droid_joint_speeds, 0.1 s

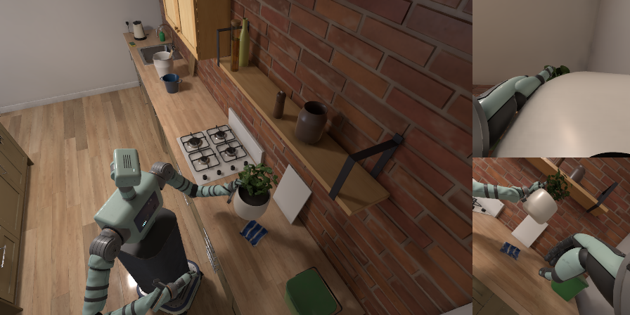R joints 11 58 -11 125 103 -48 -5, 398 -171 295, 22 52 -83, 54 64 54, 14, tips 13 26 105, 18 53 105, 3 53 105. L joints 18 20 8 108 -2 25 10, 516 287 500, 93 -17 34, 35 3 -94, 0, tips 54 -81 67, 19 -35 52, 4 -32 54. Torso joints 451. Camera 697 -514 1590, -21 65 -73, 94 34 3

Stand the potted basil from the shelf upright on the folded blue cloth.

[0.00, 0.00, 0.00, 0.00, 0.00, 0.00, 0.00, 0.82, 0.000, 0.000, 0.000, 0.000, 0.000, 0.000, 0.000, 0.000, 0.000, -0.15, -0.11, -0.12, -0.47, -0.21, 0.57, -0.26, 1.00, 0.000, 0.000, 0.000, 0.000, 0.000, 0.000, 0.000, 0.000, 0.000, 0.000]
